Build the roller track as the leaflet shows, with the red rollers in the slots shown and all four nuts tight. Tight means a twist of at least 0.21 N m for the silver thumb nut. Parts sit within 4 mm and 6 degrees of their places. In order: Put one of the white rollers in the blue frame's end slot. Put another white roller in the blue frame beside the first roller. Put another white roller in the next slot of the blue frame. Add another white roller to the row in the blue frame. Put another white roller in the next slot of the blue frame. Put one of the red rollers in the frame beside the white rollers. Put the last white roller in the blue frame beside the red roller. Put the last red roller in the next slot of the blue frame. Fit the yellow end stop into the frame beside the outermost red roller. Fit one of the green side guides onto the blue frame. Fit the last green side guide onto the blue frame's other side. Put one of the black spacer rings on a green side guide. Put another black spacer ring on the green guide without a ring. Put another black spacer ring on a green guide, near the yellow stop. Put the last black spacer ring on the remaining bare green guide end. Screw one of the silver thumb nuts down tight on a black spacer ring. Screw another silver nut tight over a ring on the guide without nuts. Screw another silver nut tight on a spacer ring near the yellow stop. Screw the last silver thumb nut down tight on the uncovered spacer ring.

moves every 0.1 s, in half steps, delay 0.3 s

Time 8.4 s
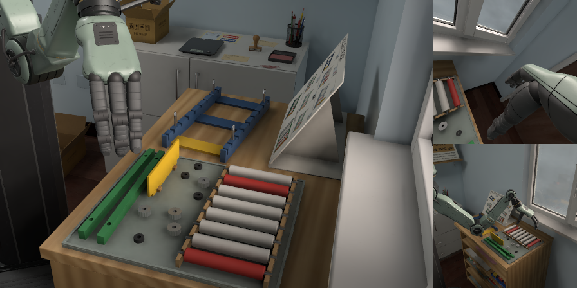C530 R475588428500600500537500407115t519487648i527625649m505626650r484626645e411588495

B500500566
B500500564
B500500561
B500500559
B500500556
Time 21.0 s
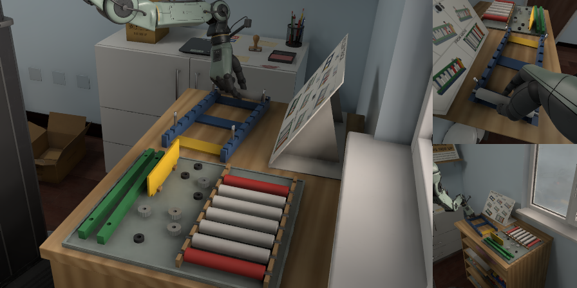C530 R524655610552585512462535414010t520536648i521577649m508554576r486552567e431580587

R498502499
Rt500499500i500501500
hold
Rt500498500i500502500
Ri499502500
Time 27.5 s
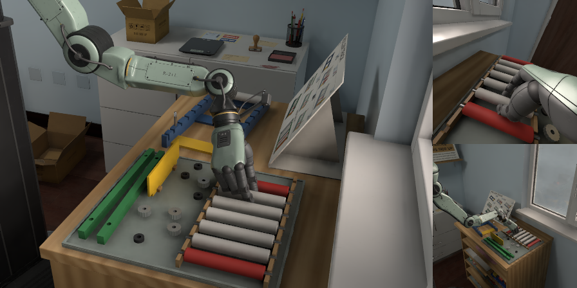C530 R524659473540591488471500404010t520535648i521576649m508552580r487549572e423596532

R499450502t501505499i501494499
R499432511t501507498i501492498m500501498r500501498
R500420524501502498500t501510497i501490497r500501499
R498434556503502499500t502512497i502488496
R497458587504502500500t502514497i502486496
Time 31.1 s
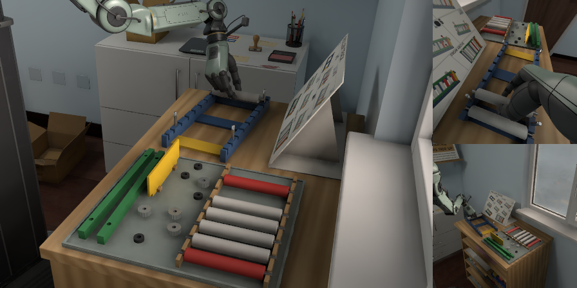C530 R519651600548588504462524411010t519536648i521576650m509554575r487551567e427586583

hold
hold
hold
R500500500500502500500
R501500503500504500500
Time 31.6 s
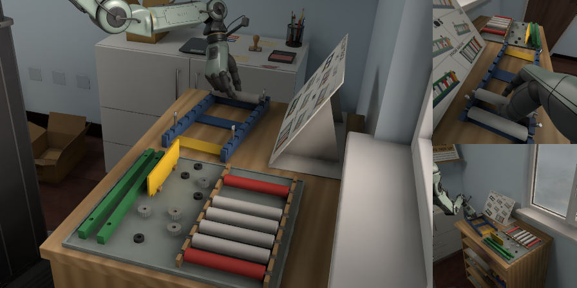C530 R519651600548588504462524411010t519536648i521576650m509554575r487551567e427587582

R501502503
R500504500t503513497
R498506499
R497506501
R497510501
R500514500i502487496
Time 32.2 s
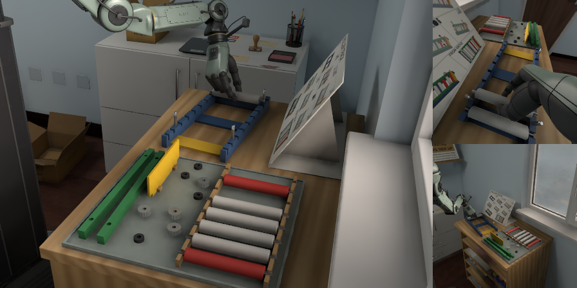C530 R519652600548588503460524411010t520536648i521576650m509554575r487551567e428585583

R500516500
R500514500t501509497i501490497
R500510500t500503499i500497499
R500506500t500499500i500501500
hold
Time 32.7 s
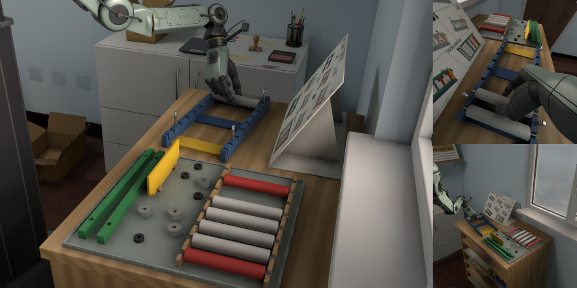C530 R519656600548588503460524411010t520536649i521576650m509554575r487551567e428585584

Rt501499500
Rt501499500i500501500
Rt501497500i500502500
Rt500497500i499503500
Rt500498500m500500501r500500501
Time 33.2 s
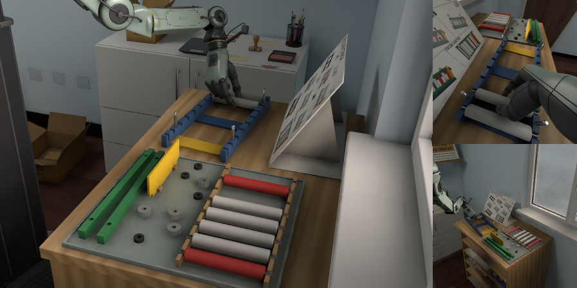C530 R519657600548588503460524411013t520534648i521578650m509554575r487551567e429585584

Ri500501500m500499506r500498506
Rt499500500m500498509r500499506
R499494497m500498509r500499506
R497472492m499500504r500499506
R495448482m499500503r500499505
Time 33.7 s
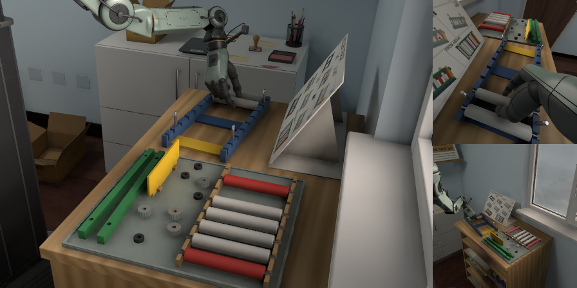C530 R519657600548588503460524411016t520531648i520581650m509552581r487550572e429585584

R492432465499500502500m500500503r500499504
R493428448m500500503
R496444423496498500500m500501502
R500466402493498501500t500501500i500499500m500501502
R502484393495498502500
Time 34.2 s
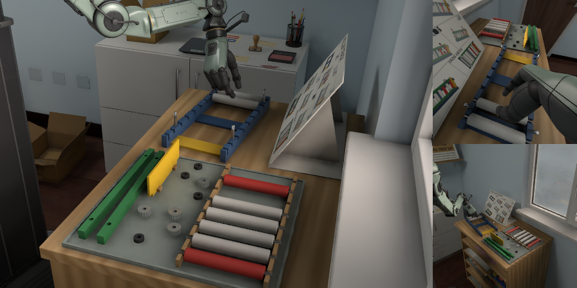C530 R517642593547588503461524411016t520531648i520581650m508551588r487548579e425590578

R504494389495498502500
R502500388492498503500
R501500390493498501500
R502500393493498501500
R503500391493498501500
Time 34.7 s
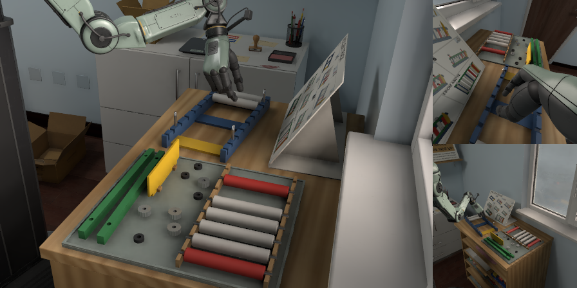C530 R518637561545589500463518409015t520532648i520581650m508552589r487548579e420597565

R503498391493498501500
R501500390493498501500
R503500391493498501500
R503500391493498501500
R502500393493498501500
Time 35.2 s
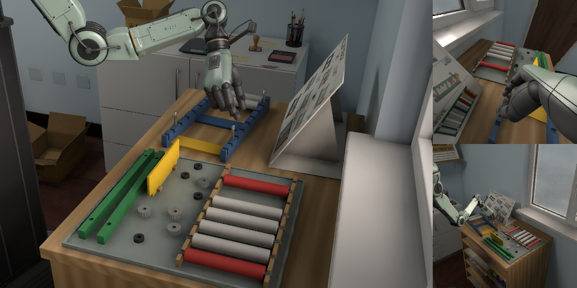C530 R518637530543590496465513407015t520532648i520581650m508552589r487548579e417601553

R503500391493498501500
R503500391493498501500
R503498391493498501500
R502500393493498501500
R504500393493498501500
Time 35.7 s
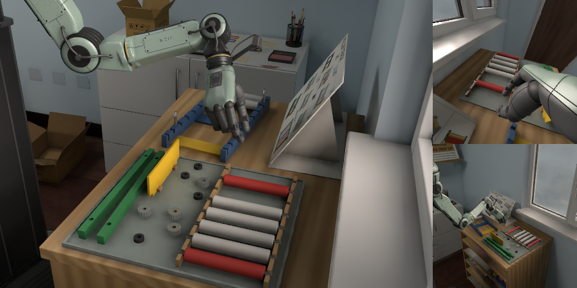C530 R519637502542590493468508406015t520532648i520581650m508552589r487548579e417601543

R504504393495498502500
R504512393496498500500
R502534406494498499500
R502552426494498499500
R501560461
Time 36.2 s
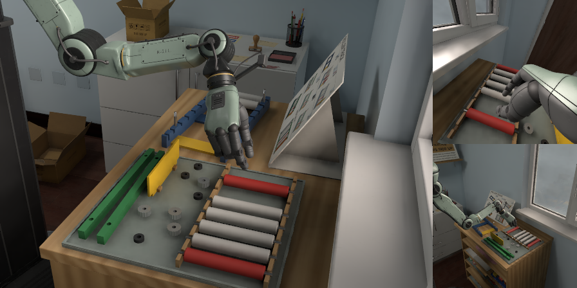C530 R520639472540591490470503405015t520532648i520581650m508552589r487548579e420598531

R501554489498500499500
R501532503
R501510503
hold
hold
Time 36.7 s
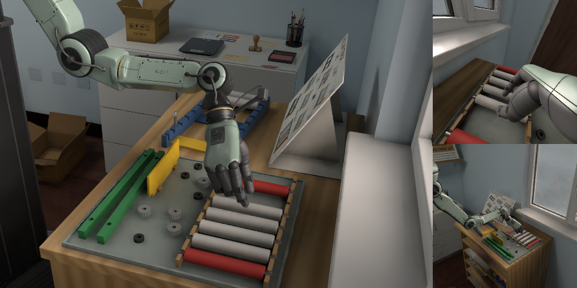C530 R520652462540591488471500404015t520532648i520581650m508552589r487548579e421597527

hold
hold
R501500503
R503500504
hold
hold
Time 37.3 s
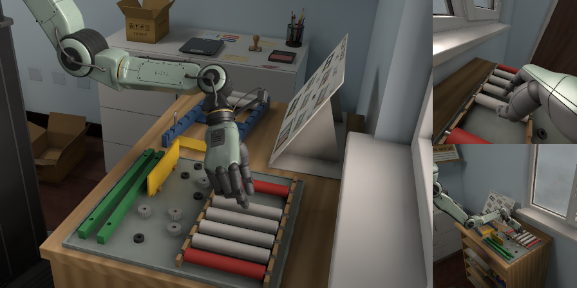C530 R520652462541591488471500404015t520532648i520581650m508552589r487548579e421597528

hold
R498506499
R497514501
R499520502
R500522500
R500522500
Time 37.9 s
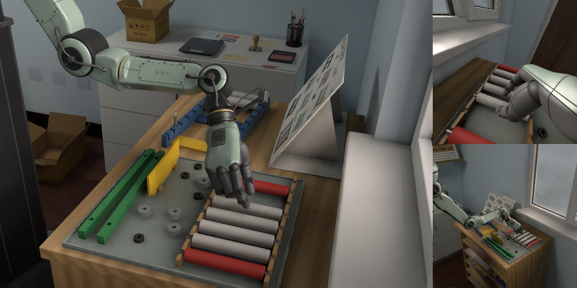C530 R520653462540591488471500404015t520532648i520581650m508552589r487548579e421597528

R500520500
hold
R498504499
Rt500501500i499500500
Rt500504500
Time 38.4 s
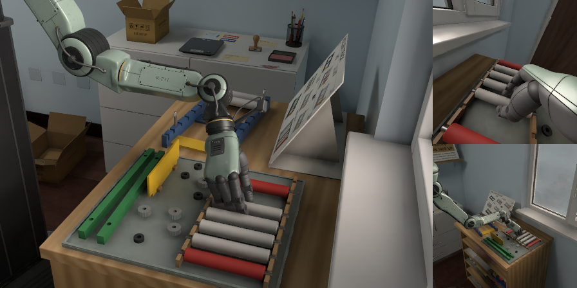C530 R520659462541591488471500404015t520532648i521579650m508552589r487548579e421597528

R499504497
Rt500504500i500501500
Rt500505499i501494499m500500499r500500499
Rt501512497i502487497m500500496r500500497
Rt501518494i503481494r500500496
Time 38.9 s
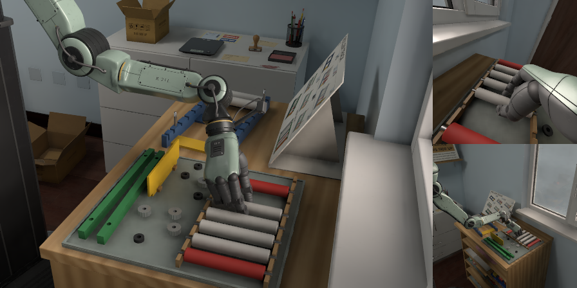C530 R520659462541591488471500404012t520534649i520578650m508552589r487548579e421597528

Ri502483494m500500496
R500502500t501519494i503482494m500500496r500500497
Ri503483495m500500496r500500497
Rm500500496r500500497
R502502501m500500496r500501497
